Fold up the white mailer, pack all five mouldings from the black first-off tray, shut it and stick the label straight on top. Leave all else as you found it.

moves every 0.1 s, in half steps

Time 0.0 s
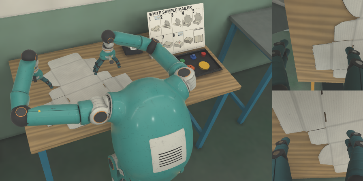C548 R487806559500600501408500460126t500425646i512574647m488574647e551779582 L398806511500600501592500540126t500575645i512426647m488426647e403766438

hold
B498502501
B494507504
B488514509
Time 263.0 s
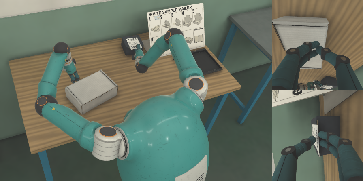C548 R531811614492523597508597477005t500488645i512509647m488511647e570731546 L444794523515598514436499577000t500504644i512496646m488494646e430752442

Rt500505500i500495499m500495500
Rt500505500m500495500
Rt500503499i500496499m500498499
Rt500506497i500493497m500496498
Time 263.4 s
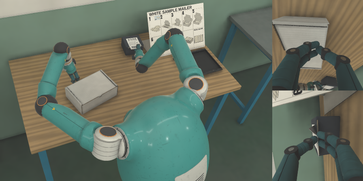C548 R531811614492523597508597477000t500492646i512506647m488507647e570731546 L444794523515598514436499577000t500504644i512496646m488494646e430752442

Rt500508495i500491496m500494497
hold
Rt500509495i500491496m500494497
Rt500509496
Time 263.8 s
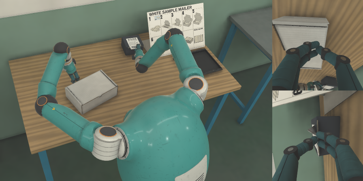C548 R531811614492523597508597477000t500493645i512505647m488506646e570731546 L444794523515598514436499577000t500504644i512496646m488494646e430752442

Rm500494497
Rt500510496
hold
Ri500491496m500493497
hold
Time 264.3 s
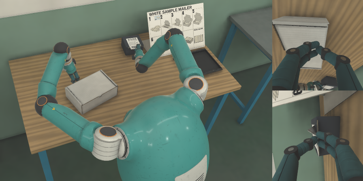C548 R532811614492523597508597477000t500493645i512505647m488506646e570731546 L444794523515598514436499577000t500504644i512496646m488494646e430752442

Rt500510495i500490496
Rt500511495
hold
hold
R500494498t500512494i500489495m500492497
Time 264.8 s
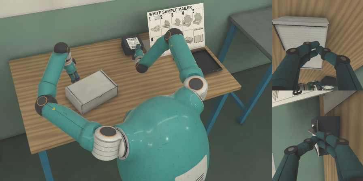C548 R532811614492523597508597477000t500493645i512505647m488506646e570731546 L444794523515598514436499577000t500504644i512496646m488494646e430752442

R500486498
R499480496
R501478494
R502472491
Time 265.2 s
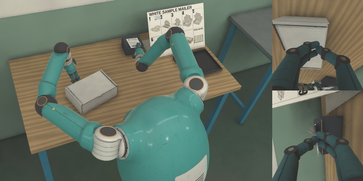C548 R531807613492524597508597477000t500493645i512504647m488506646e572728545 L444794523515598514436499577000t500504644i512496646m488494646e430752442

R502464489e525476501
R502458481e533474501
R498452472e534470499
R479452451498496500500e530474497
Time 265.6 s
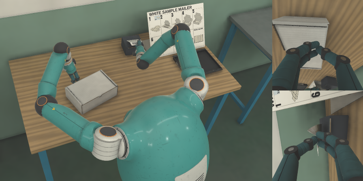C548 R532798609492524597508597477000t500493645i512504647m488506646e578722545 L444793523515598514436499577000t500504644i512496646m488494646e430752442

R458456431498490500500e520482498
R450466421498488498500e510494500
R447472419498488498500e496496499
R445480418498488498500e470494494
